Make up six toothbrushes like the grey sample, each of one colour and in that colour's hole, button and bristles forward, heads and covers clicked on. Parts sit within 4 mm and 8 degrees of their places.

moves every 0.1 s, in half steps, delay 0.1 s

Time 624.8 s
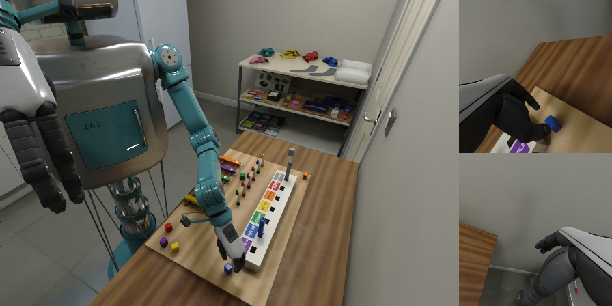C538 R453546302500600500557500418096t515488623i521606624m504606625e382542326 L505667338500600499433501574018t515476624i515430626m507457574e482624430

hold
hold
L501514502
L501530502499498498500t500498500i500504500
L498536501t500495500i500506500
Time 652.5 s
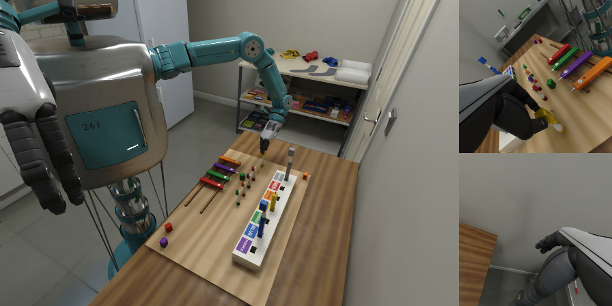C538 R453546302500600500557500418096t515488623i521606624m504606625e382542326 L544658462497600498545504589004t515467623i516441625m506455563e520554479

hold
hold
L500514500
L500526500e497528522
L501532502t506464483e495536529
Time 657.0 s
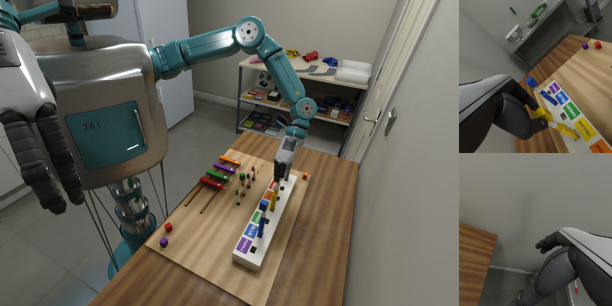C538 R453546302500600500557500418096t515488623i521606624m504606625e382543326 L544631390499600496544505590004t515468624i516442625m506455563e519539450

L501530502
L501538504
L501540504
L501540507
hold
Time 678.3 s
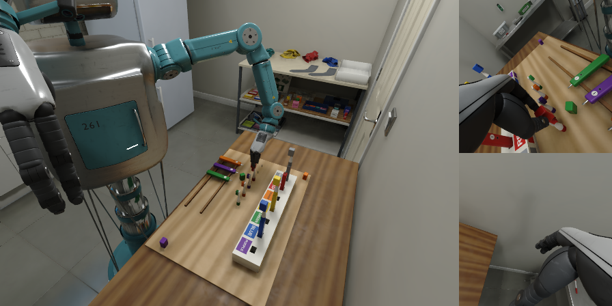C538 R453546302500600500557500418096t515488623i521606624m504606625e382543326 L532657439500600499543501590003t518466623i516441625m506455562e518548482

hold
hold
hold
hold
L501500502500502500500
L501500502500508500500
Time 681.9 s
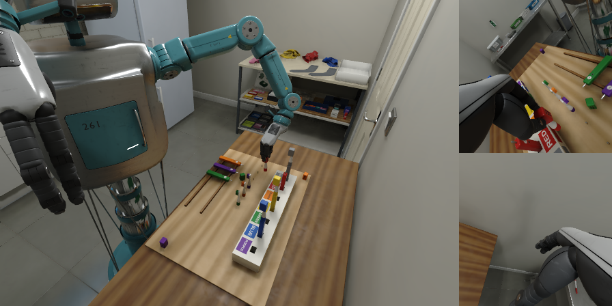C538 R453546302500600500557500418096t515488623i521606624m504606625e382542326 L543641430500600498558501582003t513466623i516440625m506455562e519542474

L563440445
L555460454
L541478465
L523492481
hold
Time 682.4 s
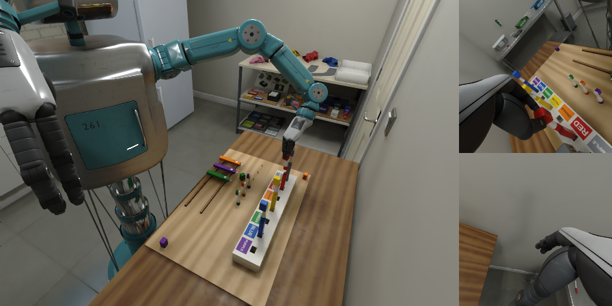C538 R453546302500600500557500418096t515488623i521606624m504606625e382543326 L557628418500600498558501582003t513466623i516440625m506455562e521543460

hold
hold
L500502500500498500500
L500502500498494501500
L500502503497488502500
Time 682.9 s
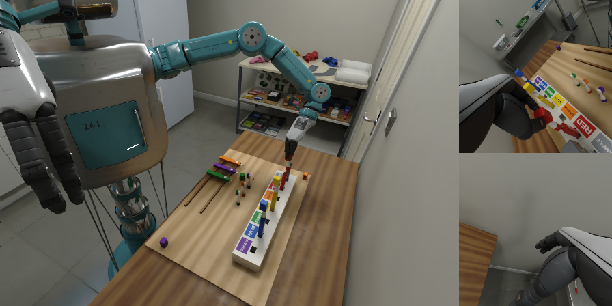C538 R453546302500600500557500418096t515488623i521606624m504606625e382543326 L559628417500600498557502582003t513466623i516440625m506455562e521544460

L498502504498480504500
L498502504497474505500
L498502504497476505500
L498502501497484502500
L500504500498492501500
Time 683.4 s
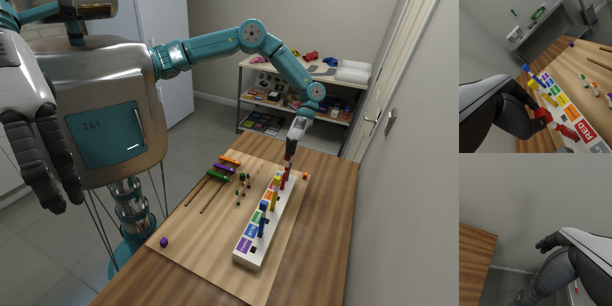C538 R453546302500600500557500418096t515488623i521606624m504606625e382543326 L558629417497600495542506591003t513466623i516440625m506455562e520543464

L500510500
L500512500
L500510500
hold
L500502500
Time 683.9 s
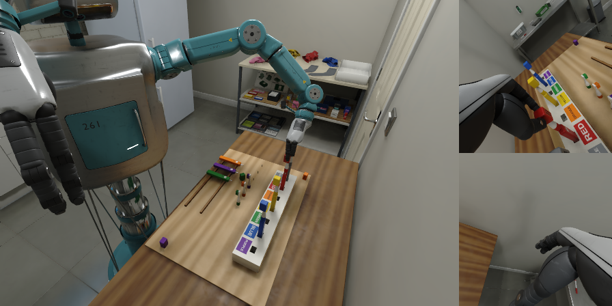C538 R453546302500600500557500418096t515488623i521606624m504606625e382543326 L558631417496600494539507592003t513466623i516440625m506455562e521544465

hold
hold
L501516502
L502528503
L501536504
L502538506
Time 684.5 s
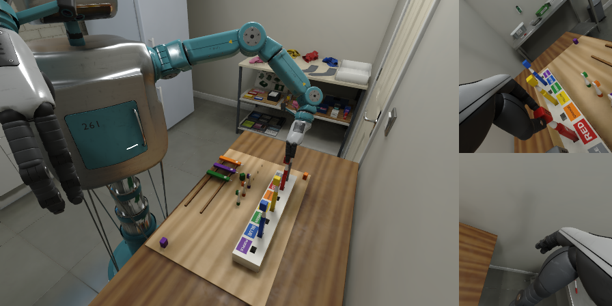C538 R453546302500600500557500418096t515488623i521606624m504606625e382542326 L558633417497600494539507592003t513466623i516440625m506455562e521546465

L501538507503500500500
hold
hold
hold
L499514506e499498493
L499500506t505473489i506528487
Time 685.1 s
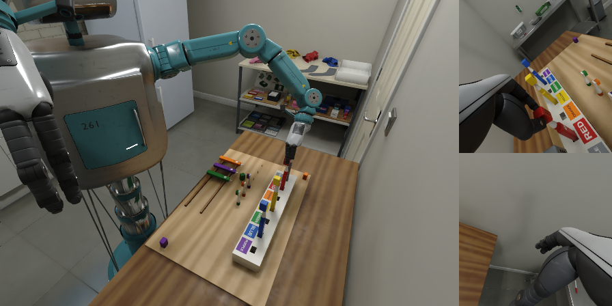C538 R453546302500600500557500418096t515488623i521606624m504606625e382543326 L558634417497600494538507592003t513466623i516441625m506455562e521547464

L501500502t502490497i502510497
Lt500500499i500499500
Lt500501500i500499500
Lt500501500i500499500
L500500500t500502500i500499500
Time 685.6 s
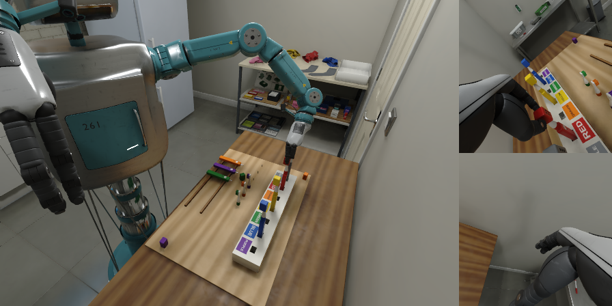C538 R453546302500600500557500418096t515488623i521606624m504606625e382543326 L558634418497600495539506592007t513468623i516438626m506455562e521545464

L500498500
L498480501i499499499
L497456500500498500500
L496426498502498499500t502500501i500499500m500500502
L493406498502498499500m500501507
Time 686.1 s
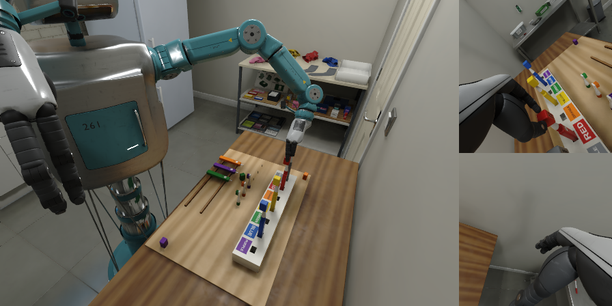C538 R453546302500600500557500418096t515488623i521606624m504606625e382543326 L558627418497600495538506592009t513470623i515437625m506455562e519539466

L490396497503498500500t502500501m500501505
L486394498503498500500m500501507
L480396498503498500500m500500505
L469400496503496500500m500500505
L455410495e455444536
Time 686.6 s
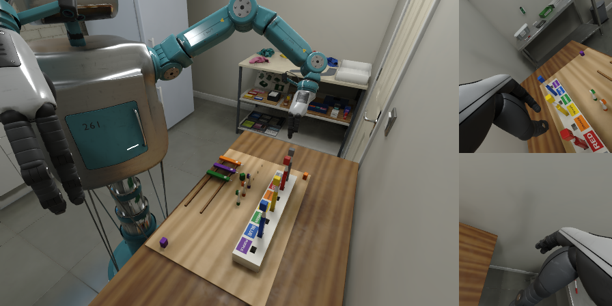C538 R453546302500600500557500418096t515488623i521606624m504606625e382543326 L554600417498600497536504593009t515470624i516436625m506457572e509521469

L438424493502498499500m500500502e455458556
L424458491502498499500e460474565
L413494490e464482554
L412532488501498502500e475488536
L417558489503498500500
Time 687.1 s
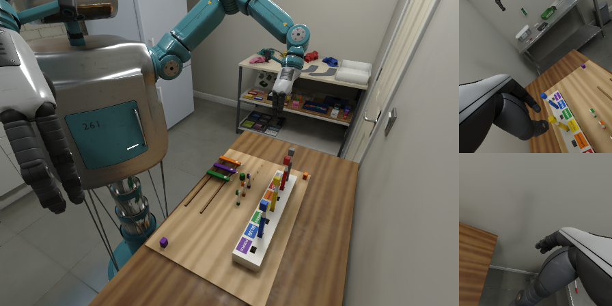C538 R453546303500600500557500418096t515488623i521606624m504606625e382543326 L535589415499600498534502594009t515470624i516436625m506457574e499513483

L426574490502498499500
L433582492502496499500
L442588495
L452588495501498502500
L468576495
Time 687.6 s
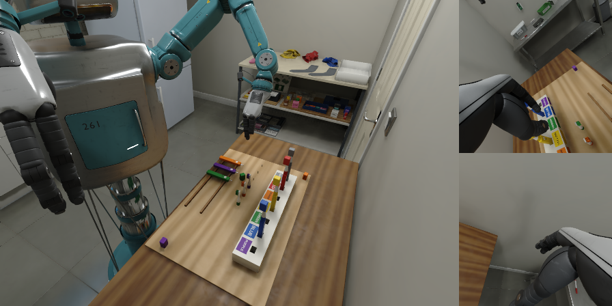C538 R453546302500600500557500418096t515488623i521606624m504606625e382542326 L519607413500600500531500595009t515470624i516436625m506457574e501515483

L482556497502498499500
L493530501
hold
hold
hold
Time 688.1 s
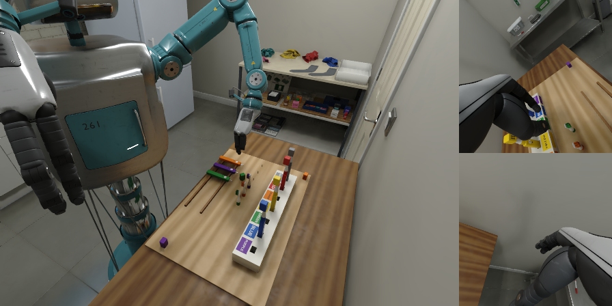C538 R453546302500600500557500418096t515488623i521606624m504606625e382542326 L514619413500600501530499595009t515470624i516436625m506457574e506520481

L502500499
L502498493497500500500
L503494482490500497500
L505488465481498492500e507518515
L510482448473496488500e509524518
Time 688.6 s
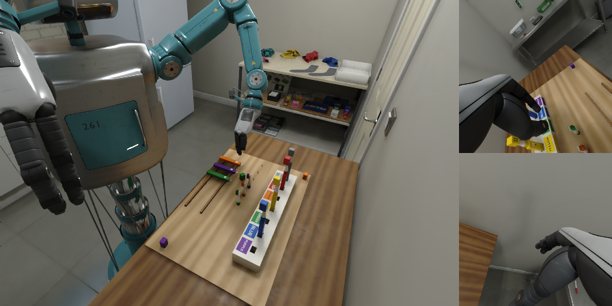C538 R453546302500600500557500418096t515488623i521606624m504606625e382542326 L515618409502600494529505595009t515470624i516436625m506457574e507522482

L517476438466494483500e511534524
L523468433464490480500e515546532
L531460432464484477500e517556535
L535456439466478473500e517564535
L540458450473474473500e516574536
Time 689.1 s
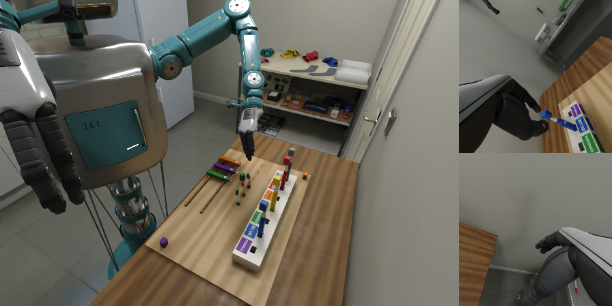C538 R453546302500600500557500418096t515488623i521606624m504606625e382542326 L522609391523591466522530593009t515470624i516436625m506457574e511534490

L541464468484472477500e515586534
L540478486496472482500e514596530
L534494504507474489500e511606524
L525512521518478501500e508610519
L513528538527484512500e499610508
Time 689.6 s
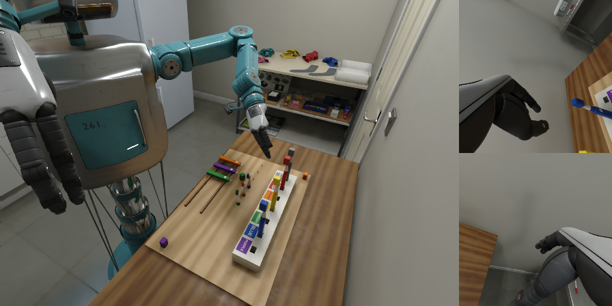C538 R453546302500600500557500418096t515488623i521606624m504606625e382542326 L531604387542586470505531595009t515470624i516436625m506457574e514553495

L497542548532494518500e492610506
L480546552533506525500e487602503
L465546556531514529500e480598501
L455536556525522531500e476588499
L451528551519528531500e475576497
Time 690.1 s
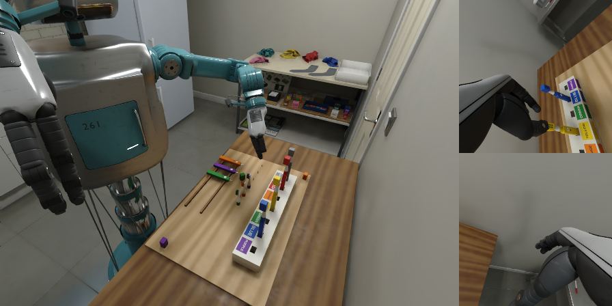C538 R453546302500600500557500418096t515488623i521606624m504606625e382543326 L527614401523597494504505600009t515470624i516436625m506457574e511581497

L452522546514530527500e476562496
L457514536507528522500e478548495
L465510530505524516500e482536497
L476506521503518510500e488524497
L487502510502510506500
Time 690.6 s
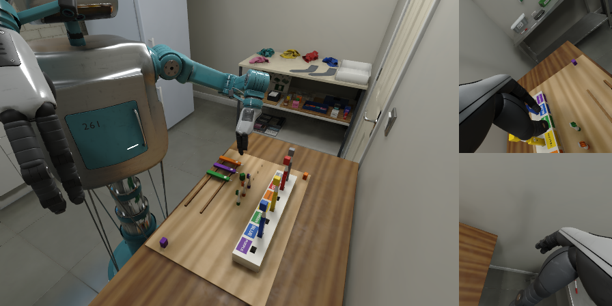C538 R453546302500600500557500418096t515488623i521606624m504606625e382542326 L515619412502600500528500596009t515470624i516436625m506457574e504598496

L497500502
hold
hold
L500512516502500506500t500502500i499498500
L498524532504502512500t500506500i499494500
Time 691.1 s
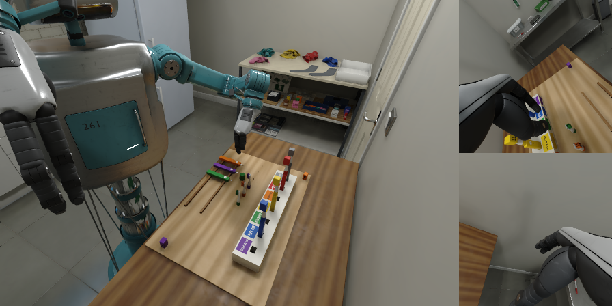C538 R453546302500600500557500418096t515488623i521606624m504606625e382543326 L514620414499600501531500595009t515471624i515436625m506457574e503599497

L497540554507504518500i500495500
L496552569509506524500
L495560578511508527500
L497562579512508528500
L497564579514506527500
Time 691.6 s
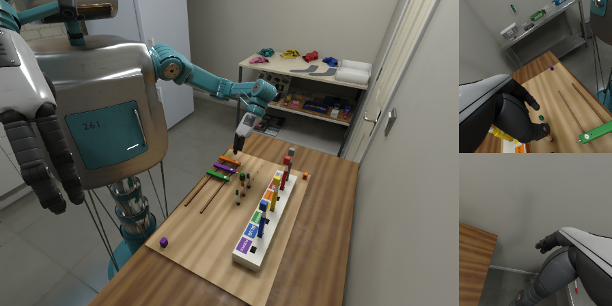C538 R453546302500600500557500418096t515488623i521606624m504606625e382543326 L512633432478597509536499593017t515476624i515431625m506456574e494605503

L497564579514506527500
L495566578511508527500e488490520
L494568576511508527500e498480520
L496570575514506527500e506482511
L496572572514506527500e518480501
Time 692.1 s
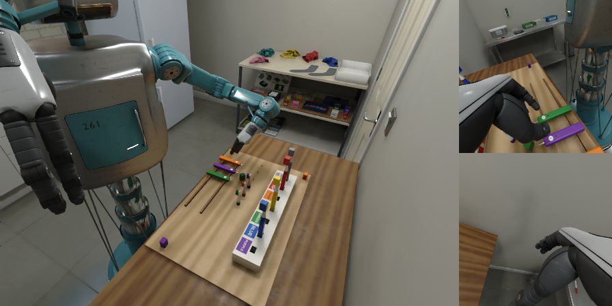C538 R453546302500600500557500418096t515488623i521606624m504606625e382543326 L510651453455587521542499591017t515476624i515431625m506456574e491603508

L497576567511508527500e523490487
L499576557511506524500
L500566538509506518500
L499550521507504512500e518518465
L499528508503502508500e511508478
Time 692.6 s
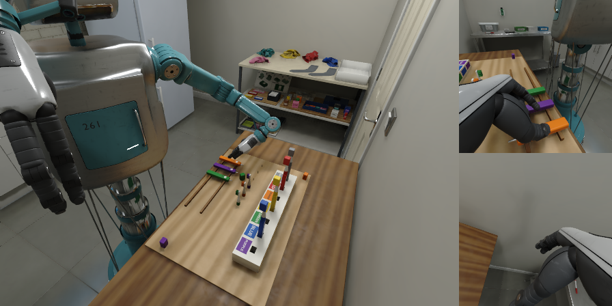C538 R453546302500600500557500418096t515488623i521606624m504606625e382543326 L509668466440574531546500589017t515476624i515431625m507456574e496605501

Le507500492
hold
hold
L502516499502500499500
L500530497503500498500t501498500i500503500
